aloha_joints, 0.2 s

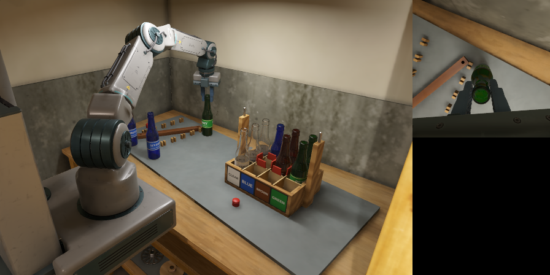R joints -36 58 -35 57 35 64 -22, 721 250 1041, 15 8 -99, 44 -90 -1, 27. Torso joints 604. Base. Camera -243 -594 1477, 67 59 -44, 66 -75 0
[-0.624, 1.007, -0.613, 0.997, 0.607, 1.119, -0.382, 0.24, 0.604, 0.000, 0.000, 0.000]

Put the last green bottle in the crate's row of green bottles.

[-0.624, 0.985, -0.618, 0.980, 0.592, 1.154, -0.370, 0.00, 0.605, 0.000, 0.000, 0.000]
